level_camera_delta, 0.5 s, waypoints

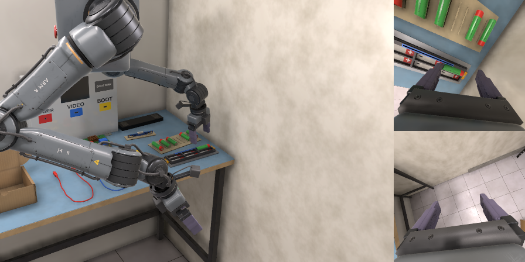R 20 766 993, 48 84 24, 39 3 -92, 94. L 65 900 1725, 12 98 18, 59 -22 78, 82. Base. Camera 969, 3 45 89, 100 -6 0

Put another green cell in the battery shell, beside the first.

R500500500500500500500 L454491539491412462500 B500500500
